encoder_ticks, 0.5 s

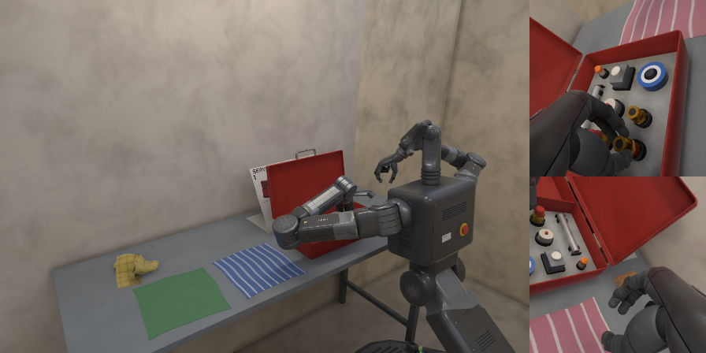R joints 101 70 -64 128 96 -77 22, 394 -212 181, 0 0 -100, 78 62 0, 29, tips 15 25 125, 24 69 125, 6 69 125, -10 40 66, -21 39 59. L joints 76 49 -59 144 70 -82 40, 335 90 74, -1 1 -100, -66 75 1, 13, tips 15 -31 124, 24 -59 125, 6 -59 124, -10 -43 56, -22 -42 51. Torso joints 206. Base. Camera -646 1130 782, 79 -50 -34, -54 -84 -1
3201,2848,1318,3507,3140,1166,2303,29,15,25,125,24,69,125,6,69,125,-10,40,66,-21,39,59,2912,2610,1381,3681,2840,1114,2501,13,15,-31,124,24,-59,125,6,-59,124,-10,-43,56,-22,-42,51,206,0,0,2048

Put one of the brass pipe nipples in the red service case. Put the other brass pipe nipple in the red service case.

3201,2848,1318,3507,3140,1166,2304,29,15,24,124,24,69,125,6,68,125,-10,40,66,-21,39,59,2893,2615,1370,3684,2815,1125,2497,0,16,-45,120,22,-53,123,6,-52,121,-11,-42,56,-21,-42,51,206,0,0,2048
